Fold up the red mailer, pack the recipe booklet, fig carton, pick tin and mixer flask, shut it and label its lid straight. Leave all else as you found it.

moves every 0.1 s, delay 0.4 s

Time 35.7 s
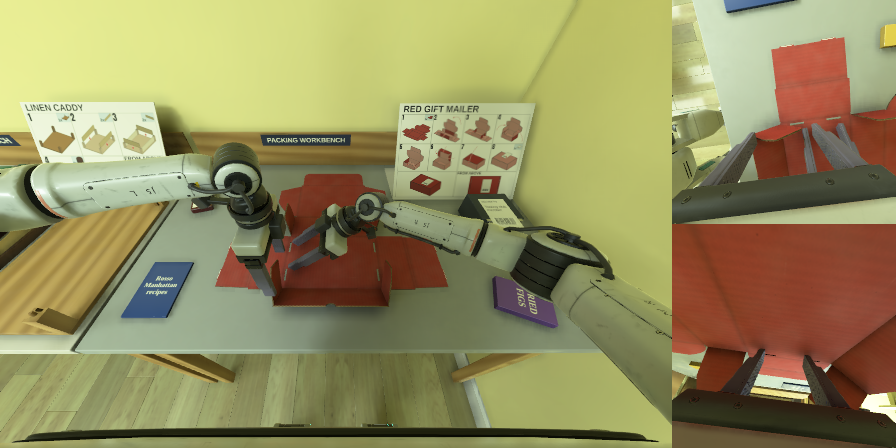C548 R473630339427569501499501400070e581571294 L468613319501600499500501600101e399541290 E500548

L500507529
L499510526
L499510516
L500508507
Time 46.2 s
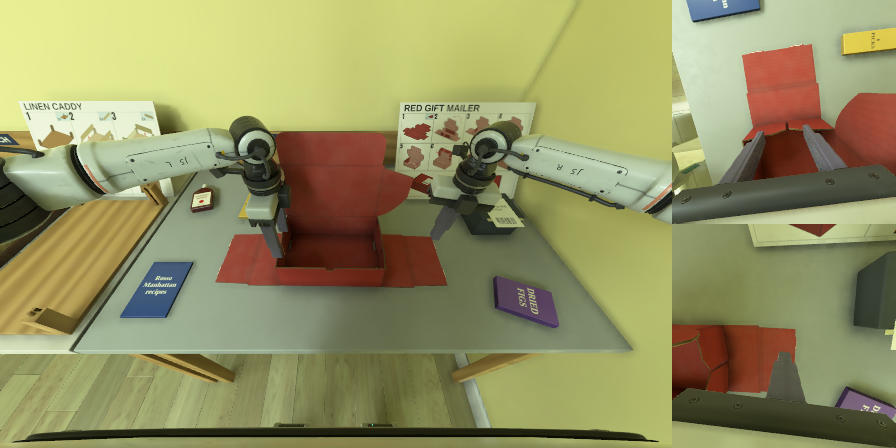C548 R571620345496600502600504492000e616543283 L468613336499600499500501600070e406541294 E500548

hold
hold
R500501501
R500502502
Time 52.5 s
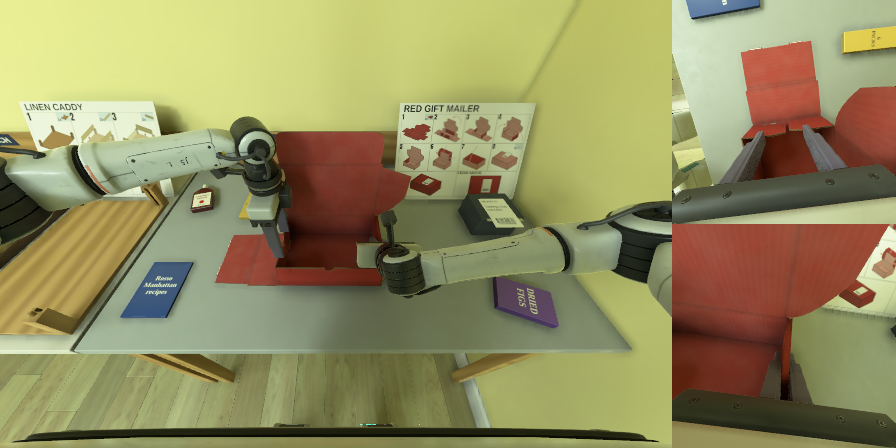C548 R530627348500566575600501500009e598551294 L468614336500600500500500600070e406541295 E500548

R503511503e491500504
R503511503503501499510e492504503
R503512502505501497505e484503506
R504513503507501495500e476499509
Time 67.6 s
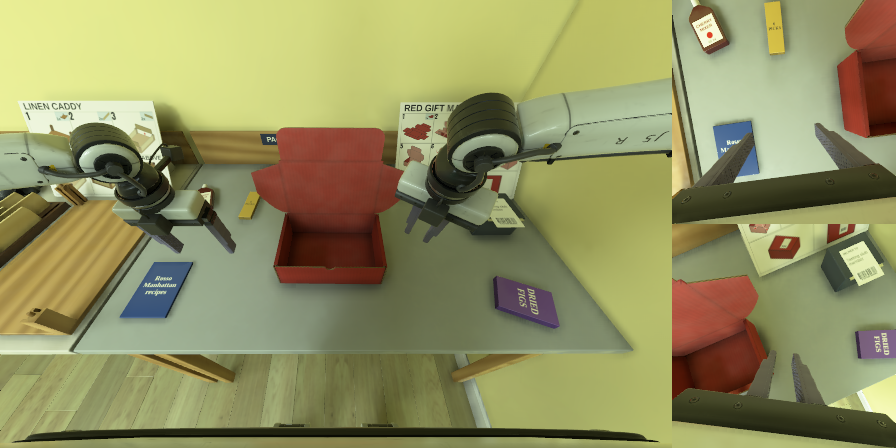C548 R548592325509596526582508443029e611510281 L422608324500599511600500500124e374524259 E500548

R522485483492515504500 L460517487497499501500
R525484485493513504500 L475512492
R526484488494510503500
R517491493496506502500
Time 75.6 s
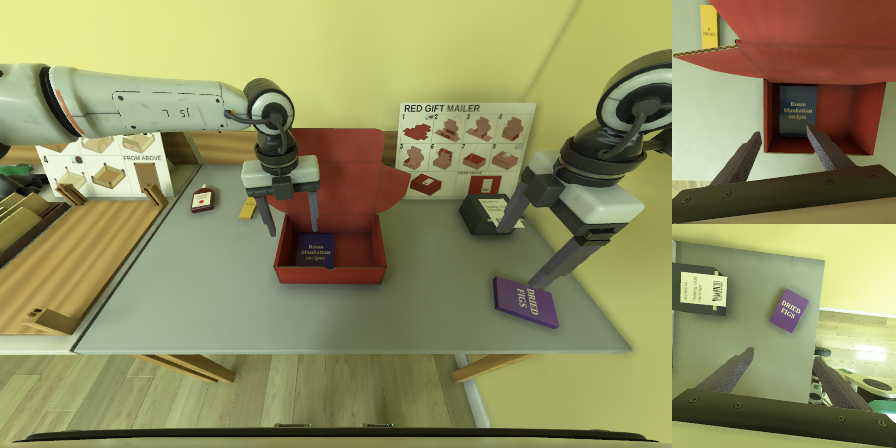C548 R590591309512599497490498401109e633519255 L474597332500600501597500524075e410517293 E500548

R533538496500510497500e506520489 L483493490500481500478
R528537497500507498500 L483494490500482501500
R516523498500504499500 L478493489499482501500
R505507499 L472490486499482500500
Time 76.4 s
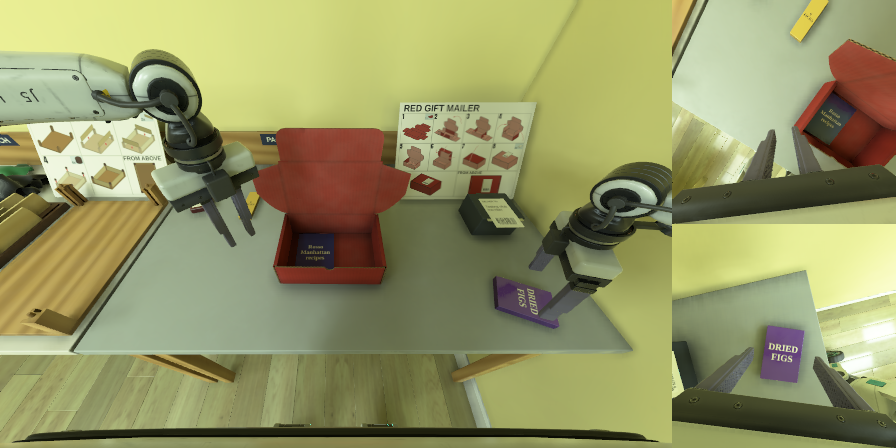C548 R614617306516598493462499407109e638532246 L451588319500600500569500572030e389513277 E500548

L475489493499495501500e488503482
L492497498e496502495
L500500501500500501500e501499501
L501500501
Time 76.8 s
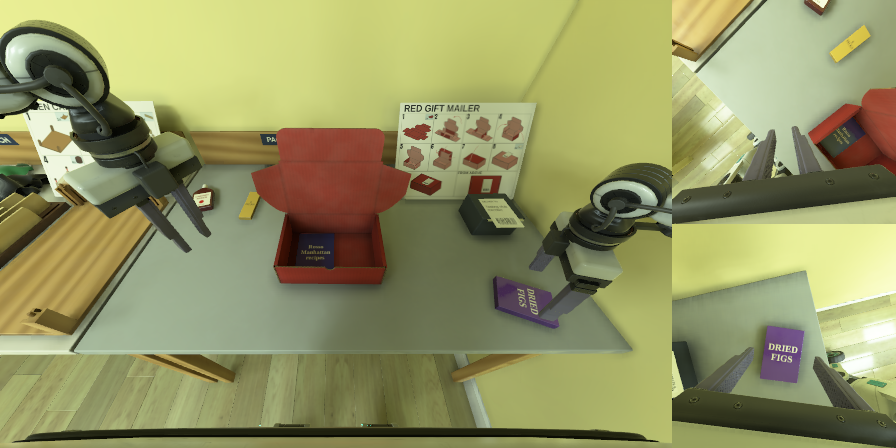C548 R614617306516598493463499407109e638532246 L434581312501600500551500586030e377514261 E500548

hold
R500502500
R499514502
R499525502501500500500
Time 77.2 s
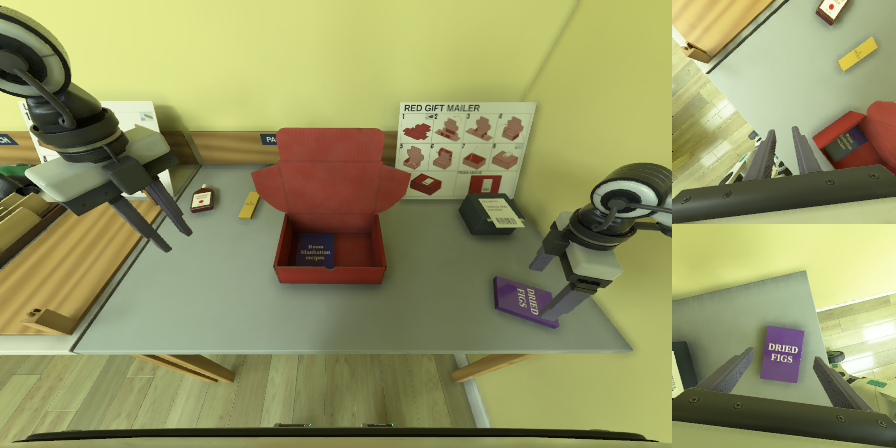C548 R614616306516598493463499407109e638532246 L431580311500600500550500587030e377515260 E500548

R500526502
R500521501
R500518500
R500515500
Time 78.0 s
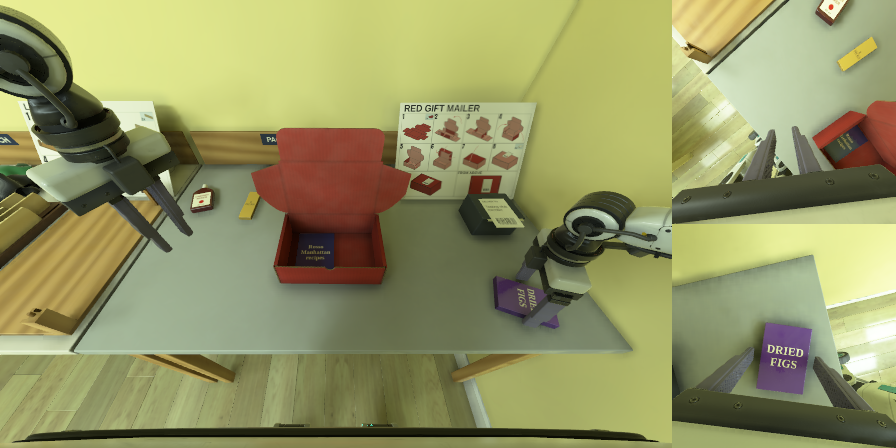C548 R614631306516599494463500407109e637534250 L432580311500600500550500587030e377515260 E500548

hold
hold
hold
hold
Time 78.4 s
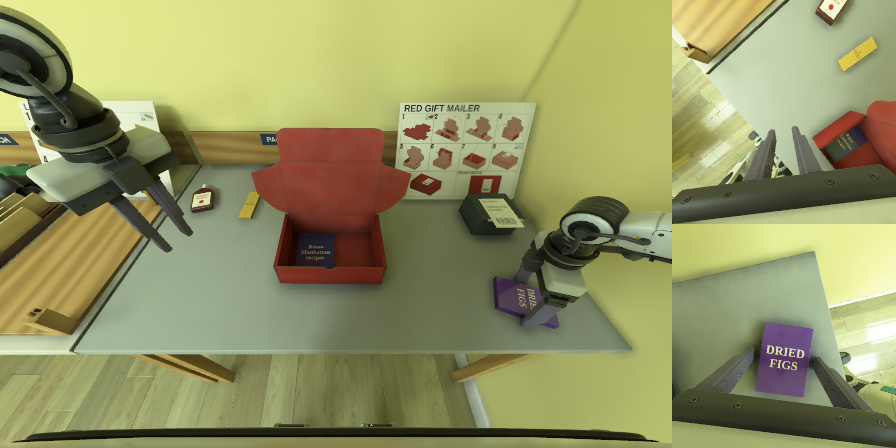C548 R614631306516599494462500407109e637535251 L432580311500600500550500587030e377515260 E500548

hold
R500494501500499500497
R497488501
R485482504500494500500
R472479508500488500500
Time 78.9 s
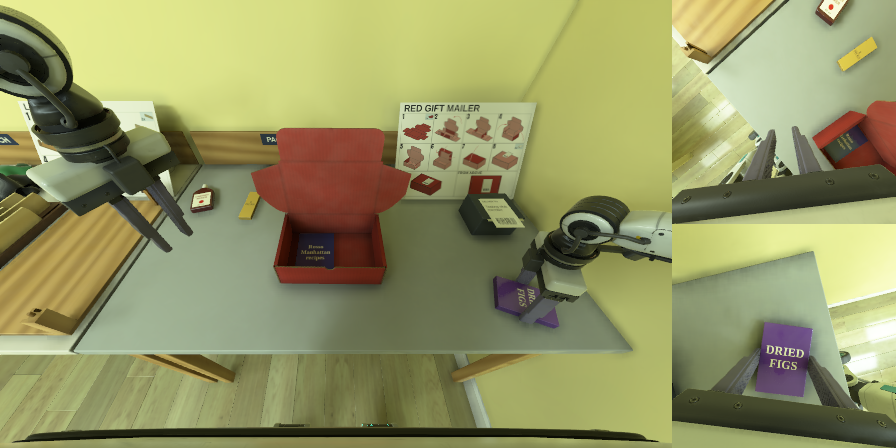C548 R614631306516599494462500408084e637535251 L432580311500600500550500587030e377515260 E500548

R464480512500484499500
R459482513500482500500
R455483513500482500500
R453483514500483500500
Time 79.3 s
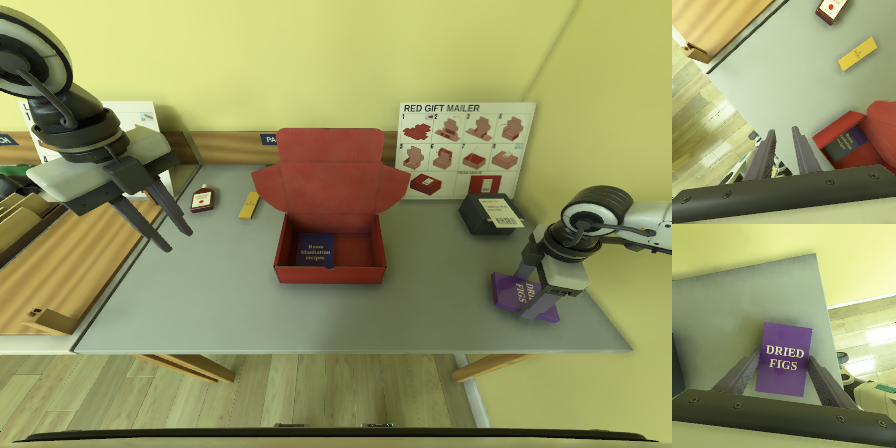C548 R608624308516599495471500404084e636533252 L432580311500600500550500587030e377515260 E500548

R452483515500482500500
R452483514500482501500
R456484513500482501500
R460485512500482500500
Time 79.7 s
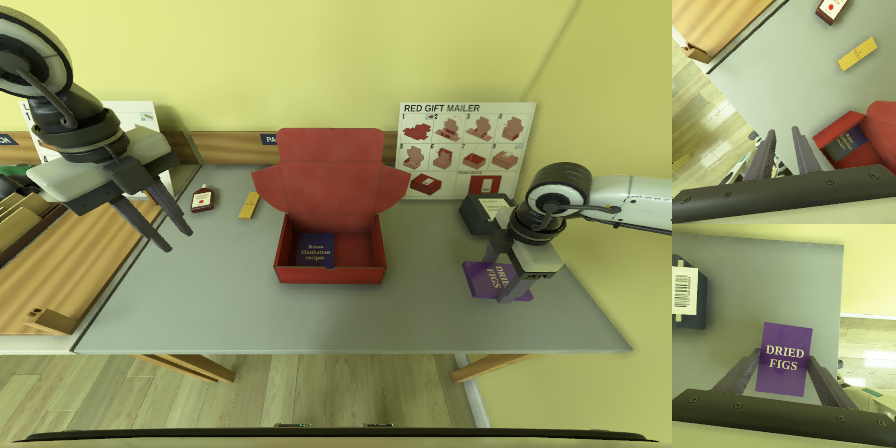C548 R588616314518598500498501400084e629529266 L432580311499600500550500587030e377515260 E500548

R466487510500482500500
R472490509500482501500e484491514
R479492507500482501500
R483493505500482500500
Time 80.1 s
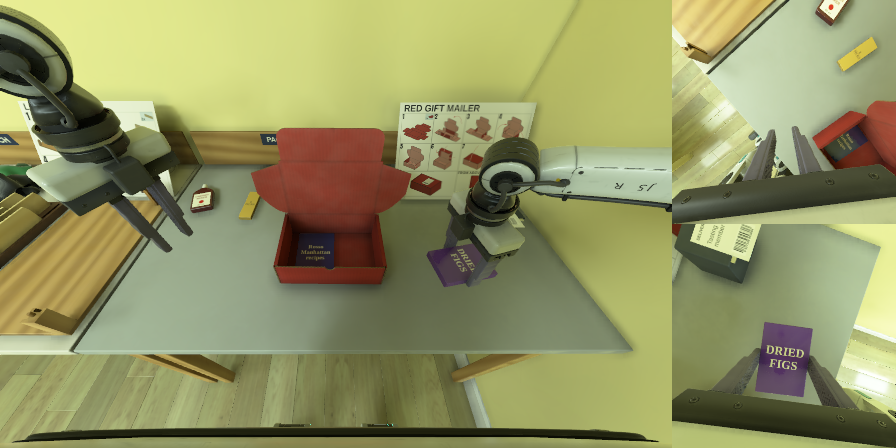C548 R568609320517598505526500403084e619525278 L432580311499600500550500587030e377515260 E500548

R485494505500482500500
R485495505500482501500
R484496504500482501500
R482497504500482500500
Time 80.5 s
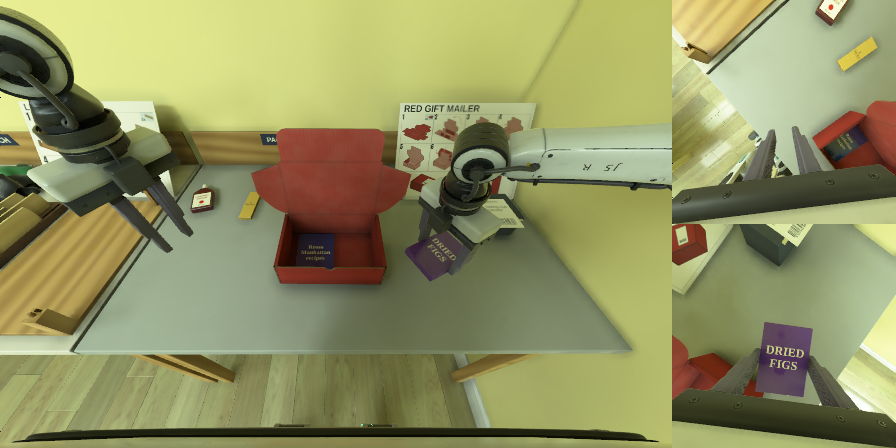C548 R558606323515598509552500415084e613522283 L432580311500600500550500587030e377515260 E500548

R478498506500482500500
R472498507500482500500
R465498508500483500500
R458499509500483500500e469497518
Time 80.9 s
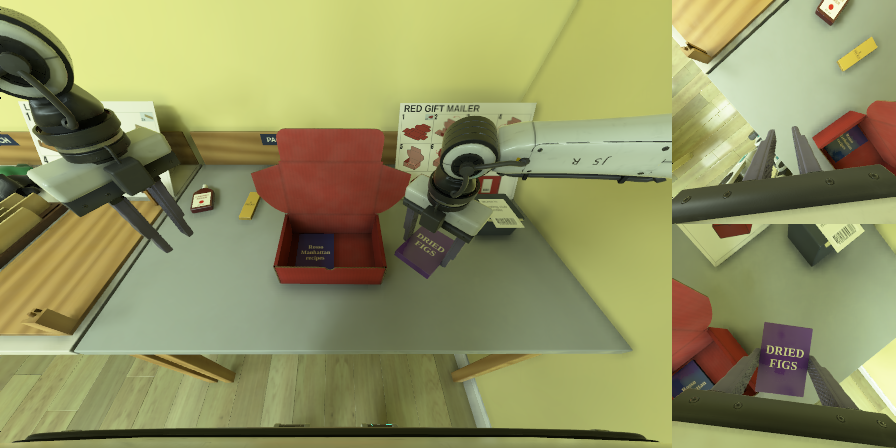C548 R551604325511598513574500432084e610522286 L432580311500600500550500587030e377515260 E500548

R452499511500482500500e463497519
R449498512501483501500
R448499512501484501500
R448500512500483500500
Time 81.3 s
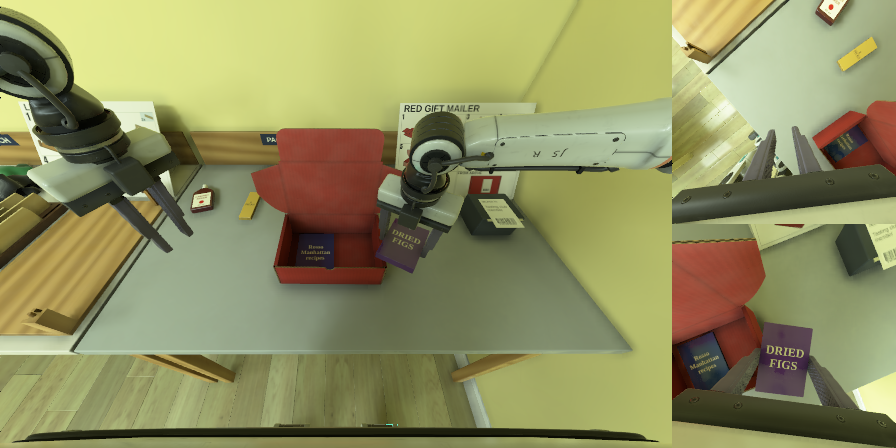C548 R536603328508599515589500455084e599521293 L432580311499600500550500587030e377515260 E500548

R448500512500483500500
R449501512501484501500
R450505511501488501500
R454508511501493501500
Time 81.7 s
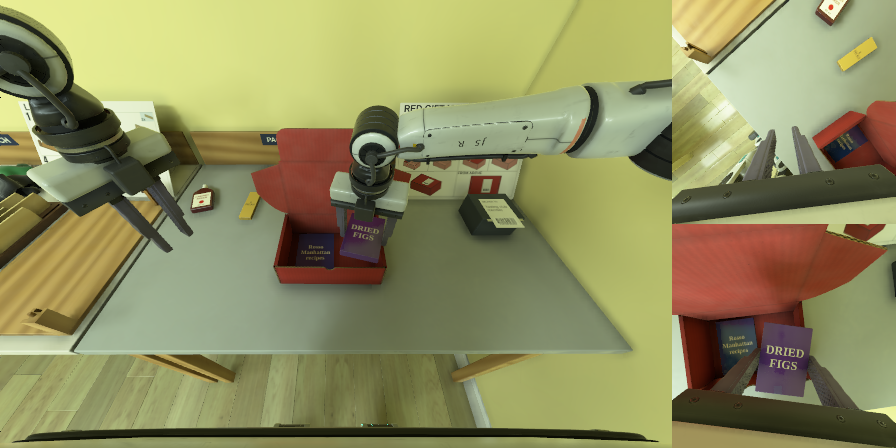C548 R513603334504599517598500480084e580523300 L432580311499600500550500587030e377515260 E500548

R472506507
R491502503
hold
hold
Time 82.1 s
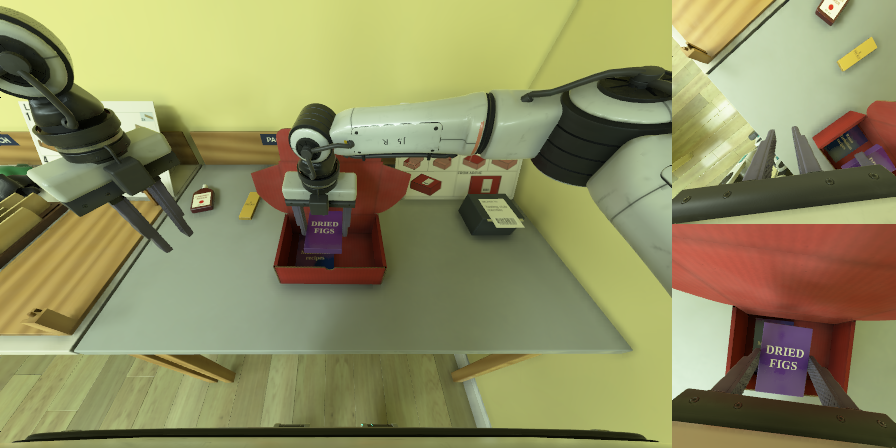C548 R491605339500599517600500499084e560527303 L432580311499600500550500587030e377515260 E500548

R501499500500500500500
hold
R501505501
R501517503500500499500
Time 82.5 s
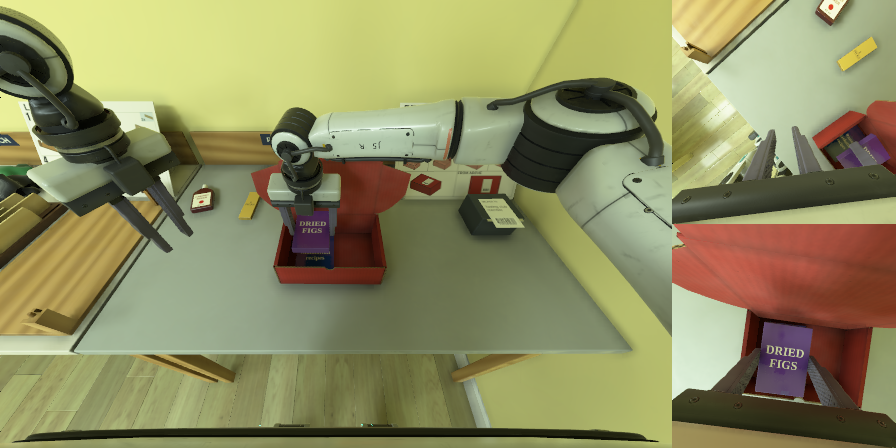C548 R488606339499598518600501499084e558528303 L432580311500600500550500587030e377515260 E500548

R500527503
R499531501
R500531500
R500531500
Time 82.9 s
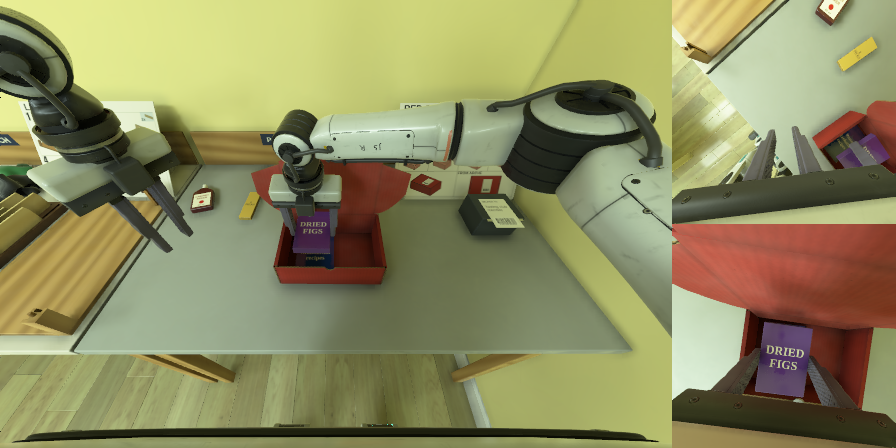C548 R489609340500598517600500499084e558530303 L432580311500600500550500587030e377515260 E500548

R500526500
R500518500
R500510500500499500514
R500504499
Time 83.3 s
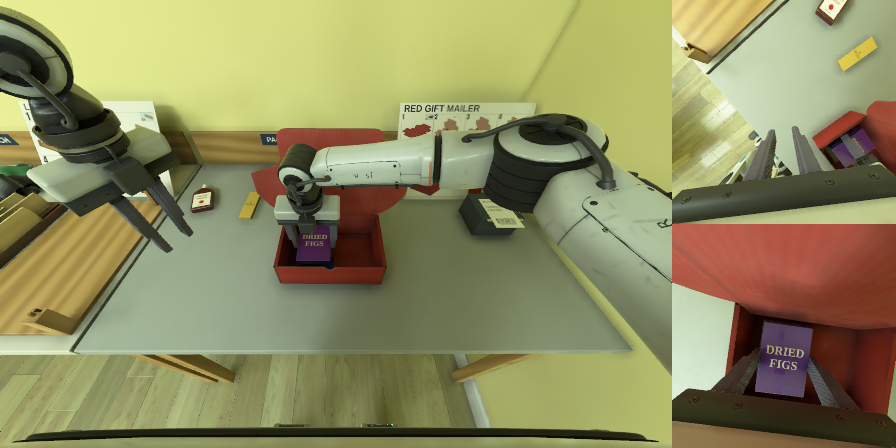C548 R488624340501598517600500499084e556537303 L432580311500600500550500587030e377515260 E500548

hold
hold
hold
hold
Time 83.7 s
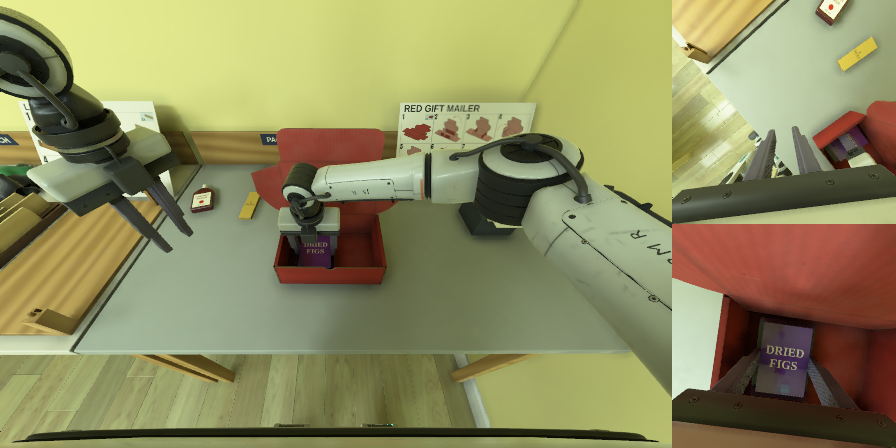C548 R488629340500598517600500500087e555540303 L432580311500600500550500587030e377515260 E500548

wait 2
R500486501 L499494508502507501534
R500472501 L498490517504514502500
R500466500 L498494525505517503500
R500467499 L498502531505517503500
R500467500 L498508539505517503500
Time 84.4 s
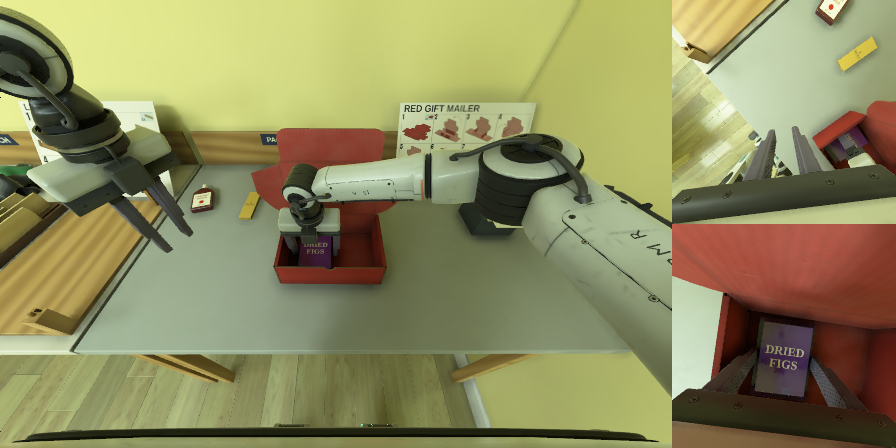C548 R489627340501598517600499500098e556539303 L431579313499600501553499585030e377514261 E500548

R502468500499501500460 L497513545505517503500
R511471496499507501460e511480498 L496517549505517502500e513503519
R522476491498512501460 L495520550506516502500e515503520
R532479488497515501500 L496521550506514503500
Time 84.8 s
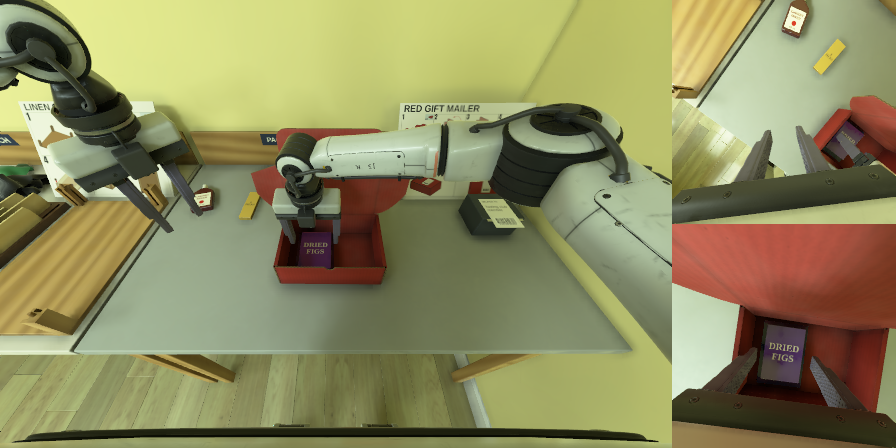C548 R488612340500598518600500500098e557531303 L430579327496600509574497568064e381514267 E500548

R537481486497517501460 L497523550505514503500
R539484485497517501463 L497524550505514502500
R538486485497517501500 L497525549506514502500
R536489485496517501500 L499527548506515502500
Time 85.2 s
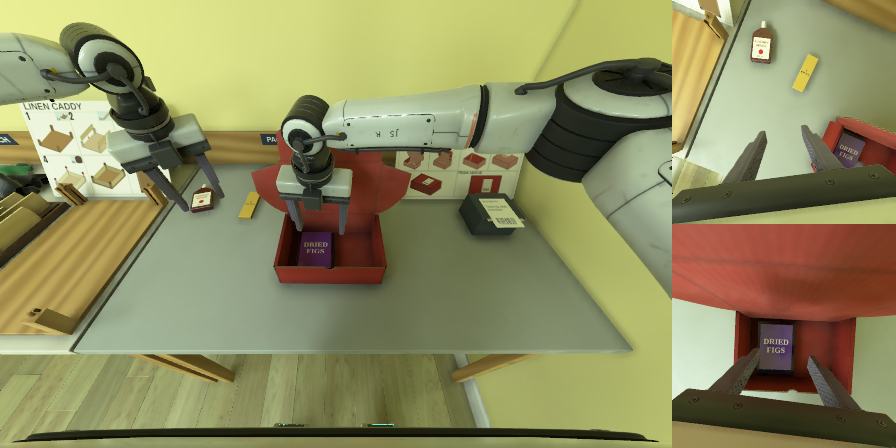C548 R497600337501599515599501484067e567523302 L429587348496598517588496548064e388516276 E500548

R533491486496517501500 L501528547506516503500
R532493487497517501500 L503527542506517503500
R533492487497517501500 L505526536506517502500
R537491485497517501500 L505529530506515502500
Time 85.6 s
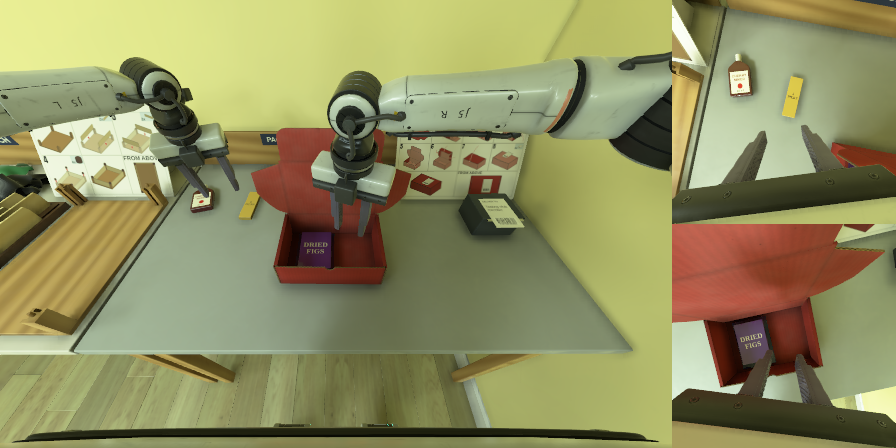C548 R514594330502599511591503459030e583518299 L428599370497597524596496526064e397524287 E500548

R541491484497517501500e537495479 L505530524505512502500
R544490483497515501500e540496474 L503519513503507502500
R546489483497514501500e539499471 L501506504
R546488483497514501500e537501469
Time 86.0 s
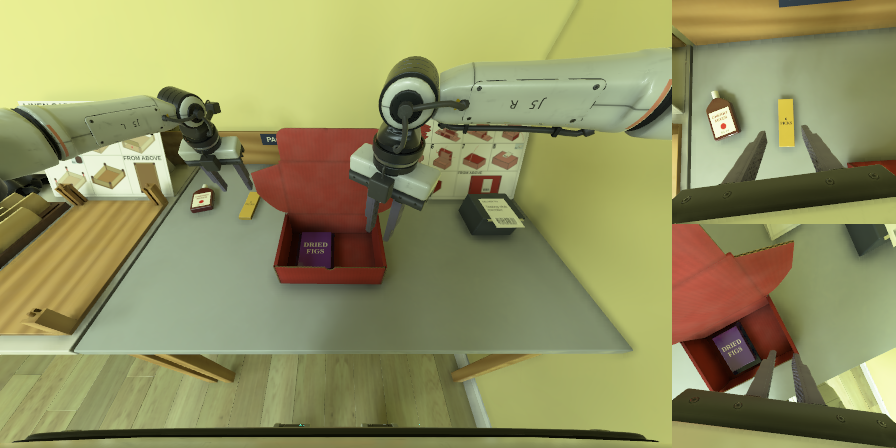C548 R529590324502600506577502436030e598517293 L429611386501595532600499501064e407534294 E500548

R546487484497513501500e534502467
R546486487498510500500
R543486490498507500500
R526491494
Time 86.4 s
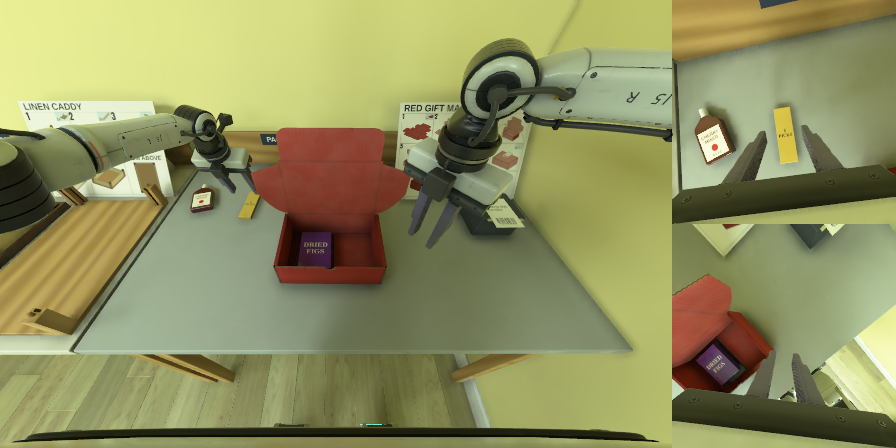C548 R549585317500600502560502420030e615516280 L430616389501594534600501495064e410537296 E500548

hold
R500500500
R500501501500500499500 L500500500
hold
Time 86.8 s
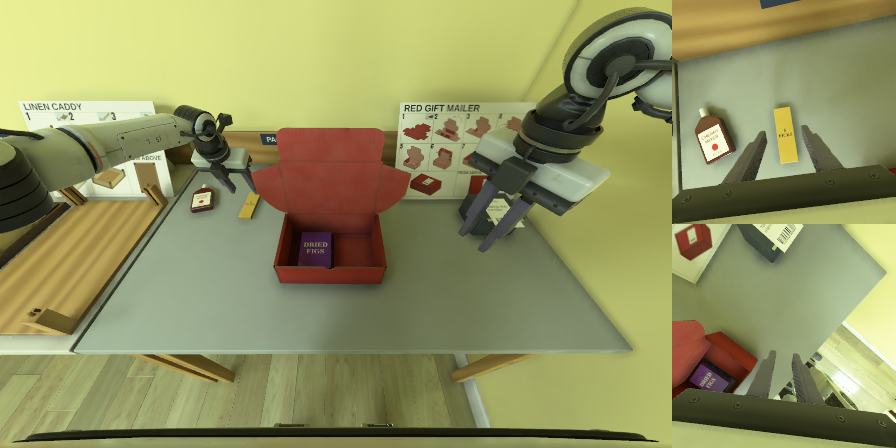C548 R566580312499600500551501414030e626519267 L430616389501594534600501495064e409537296 E500548

R500500500
hold
L500507501
L501519503501500499500
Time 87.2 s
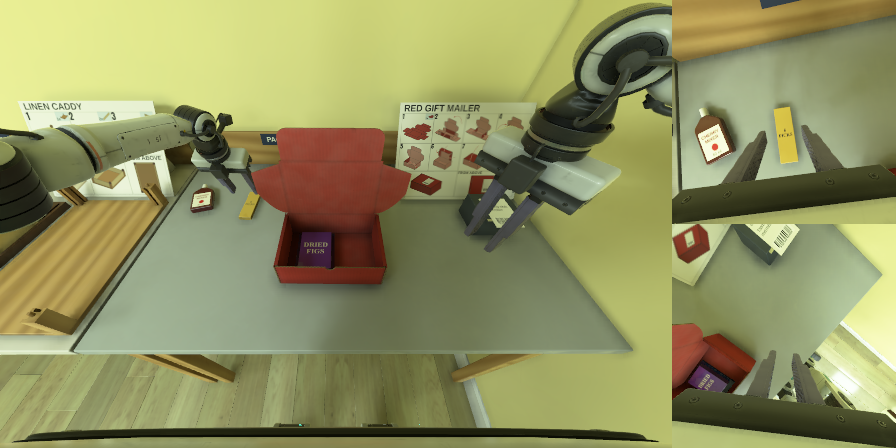C548 R566580312500600500551500414030e626518267 L430616389501594534600501495064e409537295 E500548

L502527504
L501526503
L501521502
L500517501
L501512500
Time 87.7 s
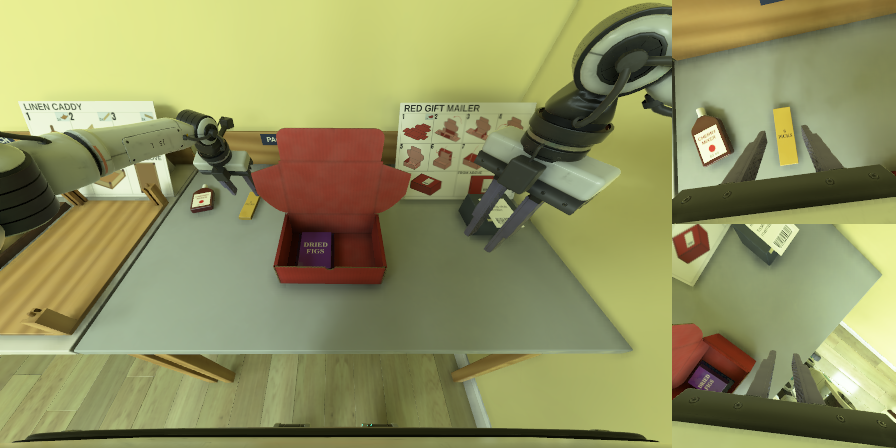C548 R566580312500600500551500414030e626518267 L430621390502594534600500495064e411541296 E500548

hold
hold
hold
L499500500500499500472
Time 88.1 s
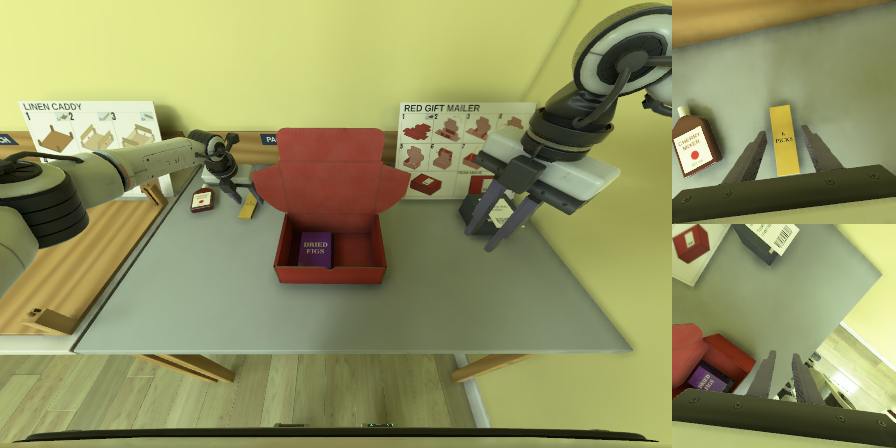C548 R566580312500600500551500414030e626518267 L431630391502594535600500495064e414546297 E500548

hold
hold
hold
hold
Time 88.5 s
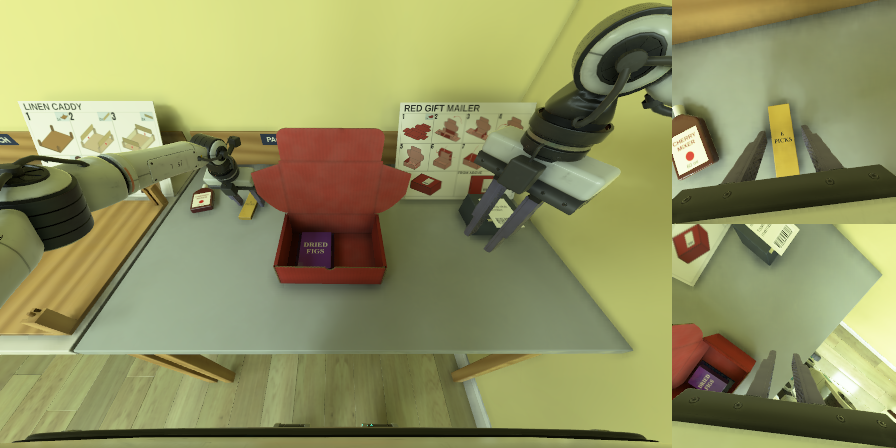C548 R566580312500600500551500414030e626518267 L431631391502594535600500496064e414546297 E500548

hold
hold
L500500500500501500495
hold
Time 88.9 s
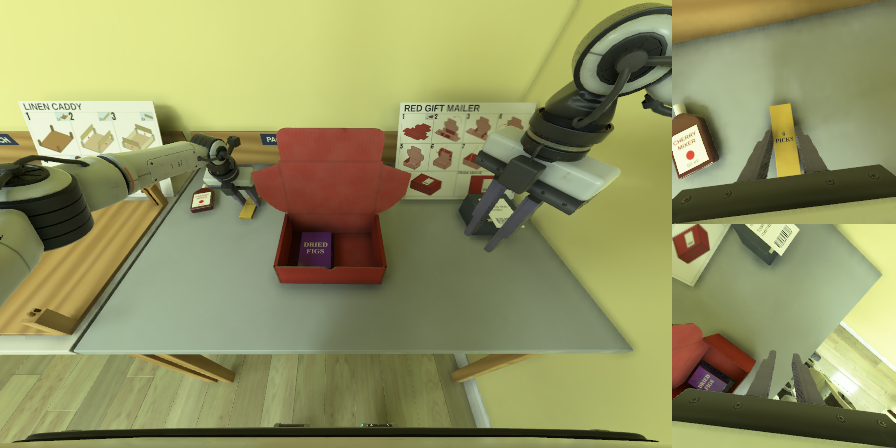C548 R566580312500600500551500414030e626518267 L431631391502594535600500496040e414546297 E500548

L500500500
hold
L500497500
L500491500
L495483492
L488475478500499500500e465474486
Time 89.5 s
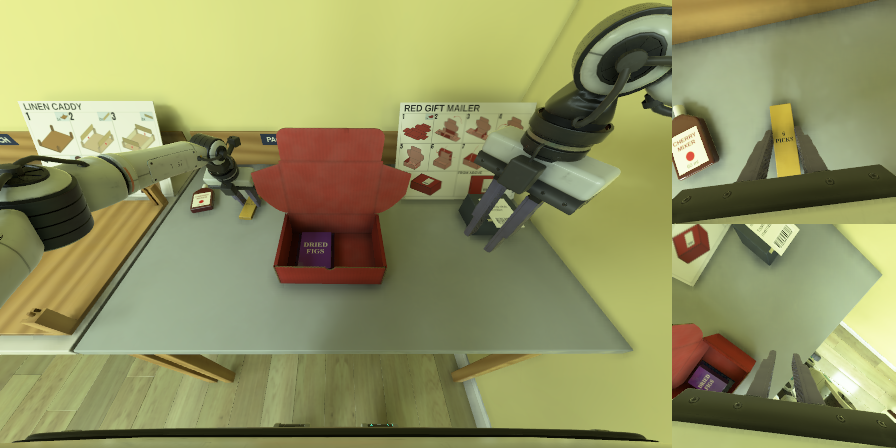C548 R566580312500600500551500414030e626518267 L431631391502594535600500495039e414546297 E500548

L485473465
L487477457
L493480454
L499481453498499500500
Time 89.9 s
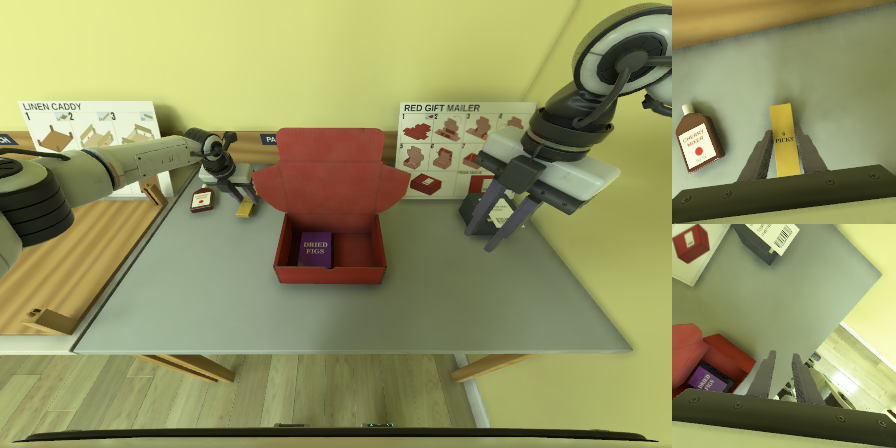C548 R566580312500600500551500414030e626518267 L428624386501594535600500496039e406540293 E500548

L507481454
L515482455
L522483457e487488483
L528484460e494487490
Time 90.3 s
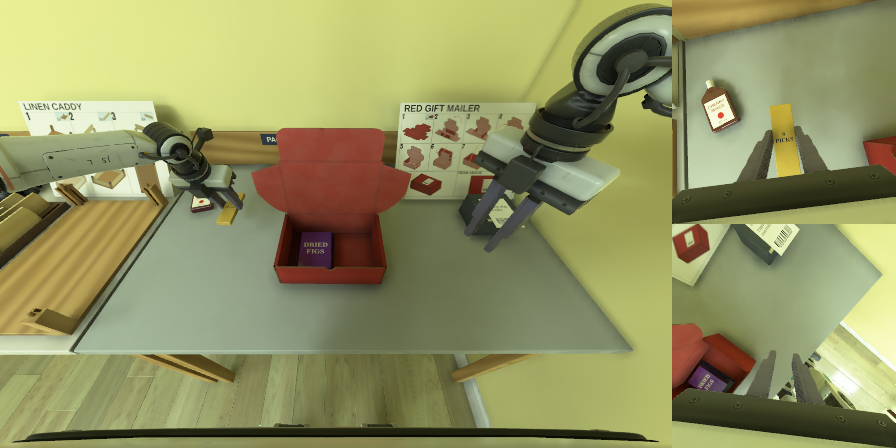C548 R566580312500600500551500414030e626518267 L425614367501594535600500497039e388530280 E500548

L533486465499499500500
L537488469
L541489474
L545491479500500499500
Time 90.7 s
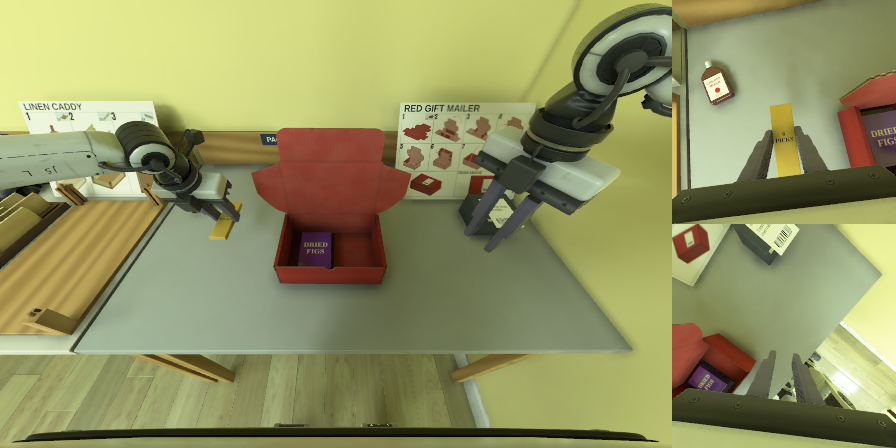C548 R566580312500600500551500414030e626518267 L434606348501594535600500497039e382525273 E500548

L548493486
L549497493e535489528
L551500500e541492530
L550502505500499500500
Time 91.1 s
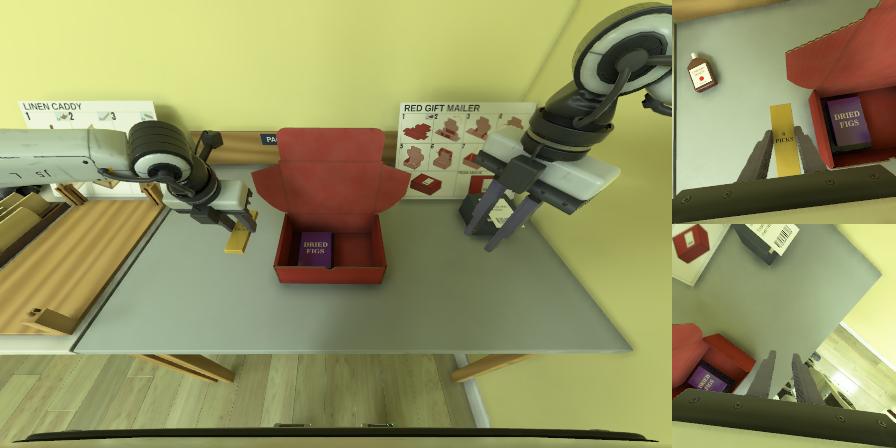C548 R566580312500600500551500414030e626518267 L452601336501594535600500498039e387521278 E500548

L548507508
L546512512
L534512510
L515506505
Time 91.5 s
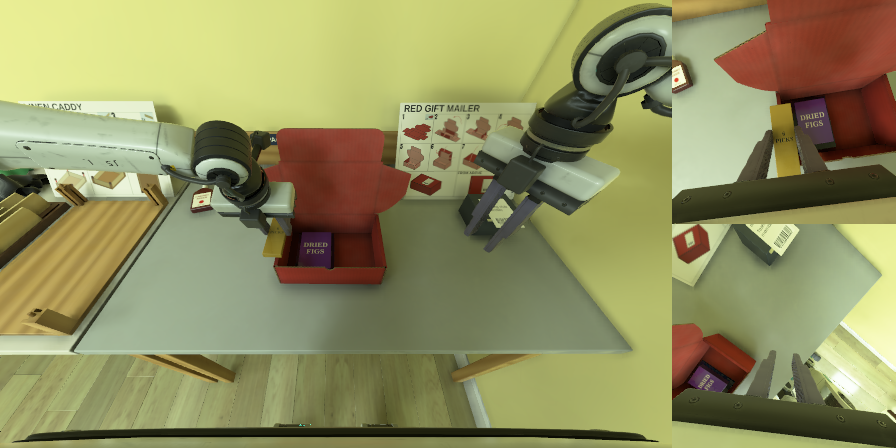C548 R566580312500600500551500414030e626518267 L474602336500594534600500499039e405519291 E500548

hold
L499500500
hold
L500507501
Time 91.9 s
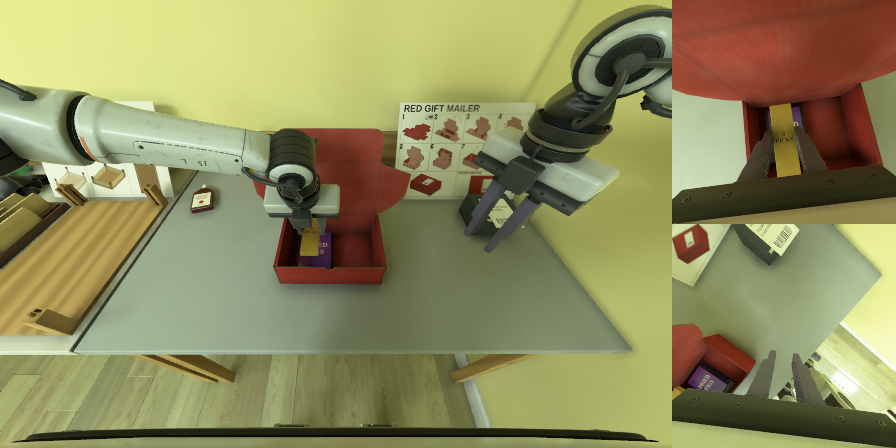C548 R566580312500600500551500414030e626518267 L488606339500594535600500499039e418521297 E500548

L499519503499500500500
L499530504
L500535502
L500531500
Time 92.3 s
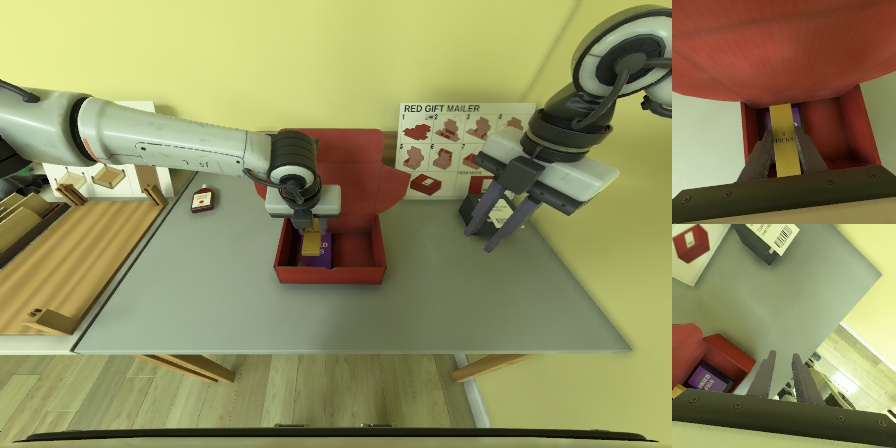C548 R566580312500600500551500414030e626518267 L488607340501594535600500499039e418522298 E500548

L500523500
L500513500500500500514
hold
L500500500
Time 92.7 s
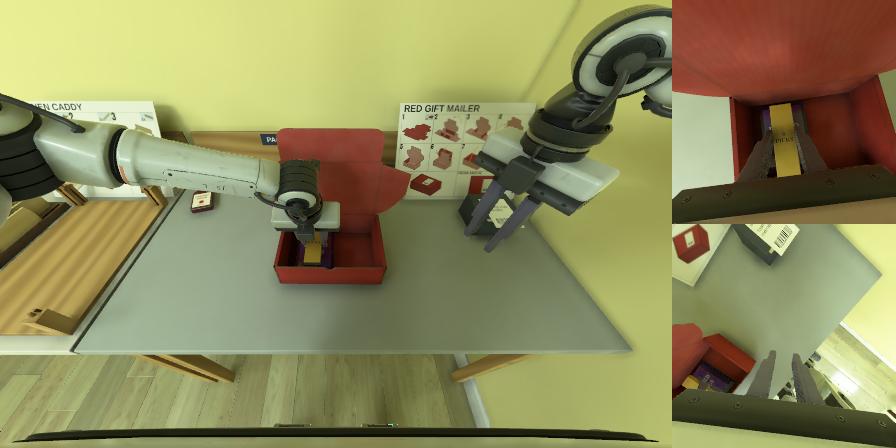C548 R566580312500600500551500414030e626518267 L488621340500594534600500499039e420530299 E500548

hold
hold
hold
hold
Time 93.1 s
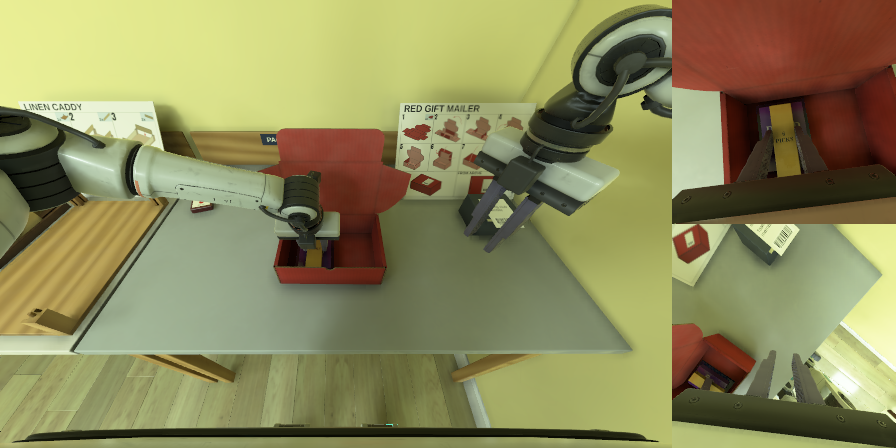C548 R566580312500600500551500414030e626518267 L488624340500594534600500499042e421532300 E500548

hold
L500483500
L500466500e497479497
L500460500e495474495
L497463500500500500539
L478472502501499500500
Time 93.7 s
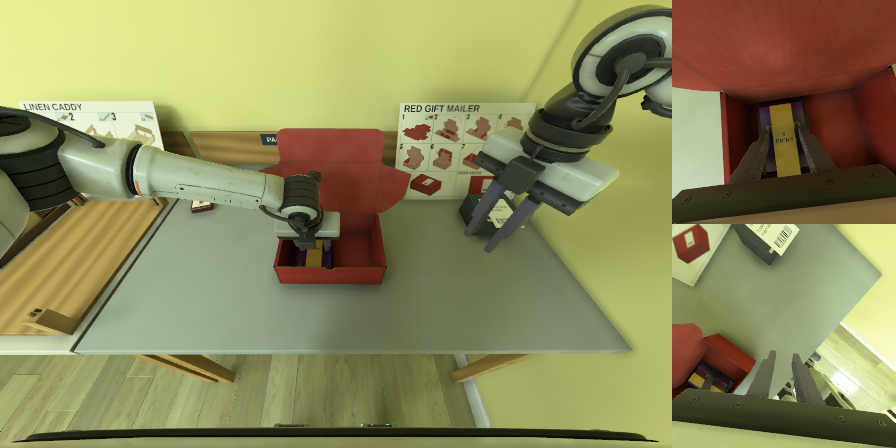C548 R566580312500600500551500414030e626518267 L488621340500594534600500499053e420530299 E500548

L457482505502497500500
L447490506503496501500
L446495507503496501500
L446497509503497501500
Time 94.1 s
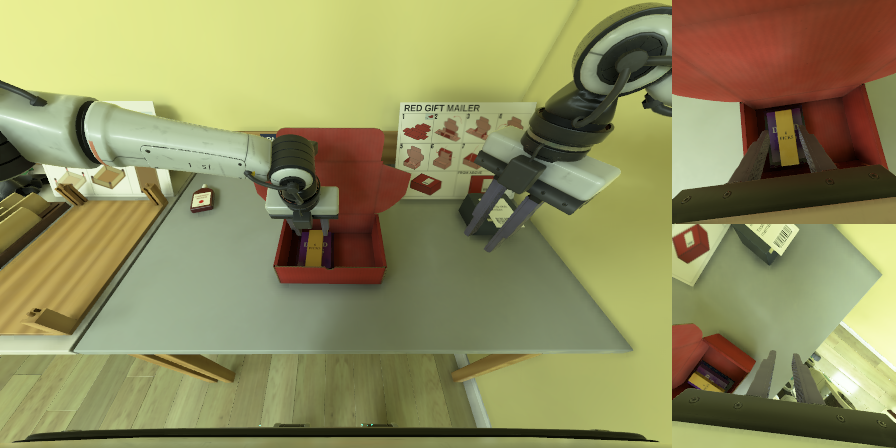C548 R566580312500600500551500414030e626518267 L484605341500594535600500500054e415521296 E500548

L446498509502497501500
L446499511502497501500e469502474
L447500513503497501500e472503474
L448501518503496501500e477505477
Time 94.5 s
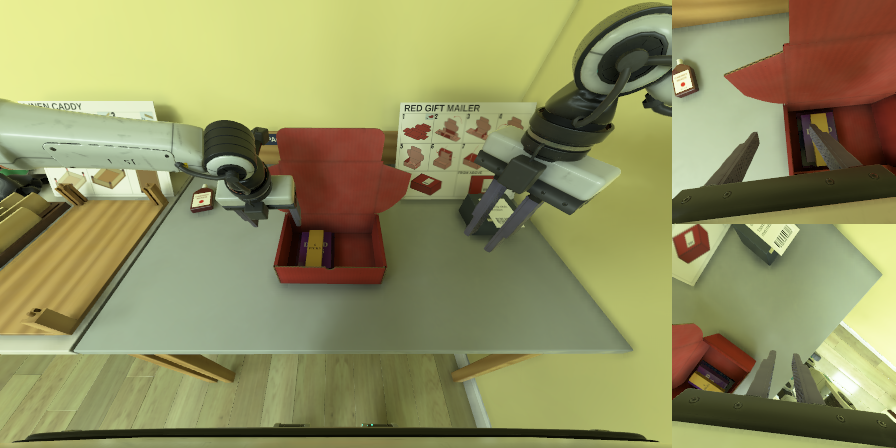C548 R566580312500600500551500414030e626518267 L460602344498592539600500505092e396520286 E500548

L450502523503495501500
L454503530504495501500
L459506536505494501500
L463507540505494501500
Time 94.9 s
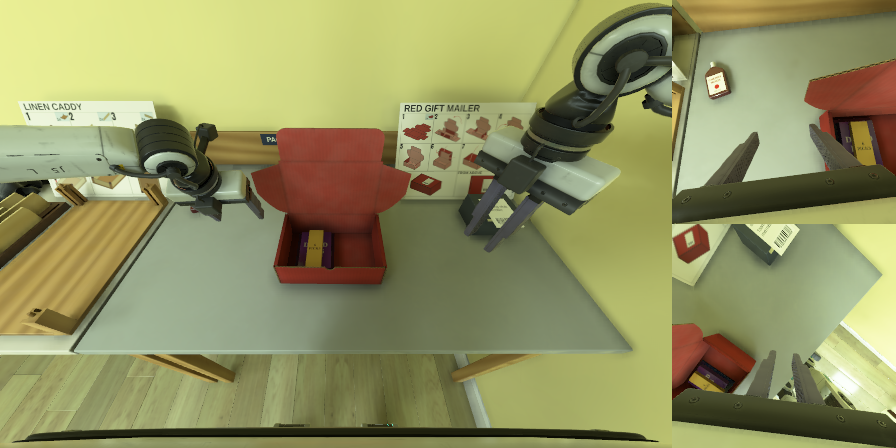C548 R566580312500600500551500414030e626518267 L437602350495590543600501510092e384522275 E500548

L466508542505495501500
L466509542505495501500
L464509541505496501500
L463510540504496501500
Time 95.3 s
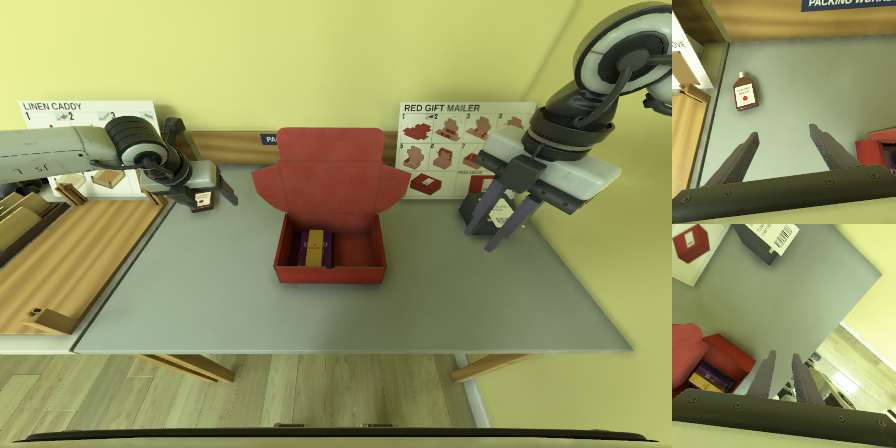C548 R566579312500600500551500414030e626518267 L418604365491588547598501518092e382526273 E500548

L463512539504496500500
L465516537504496500500
L468518532503497501500
L481513519502499501500
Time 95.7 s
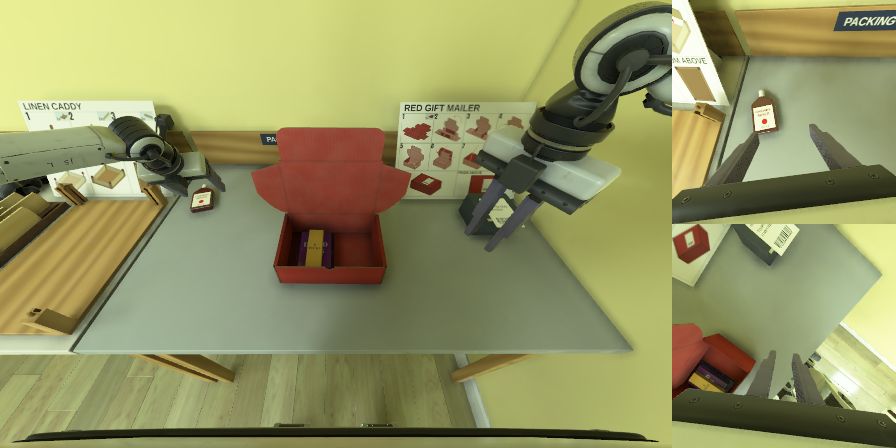C548 R566579312500600500551500414030e626518267 L401608383486585552597501525092e387531280 E500548

L495504507
hold
hold
hold
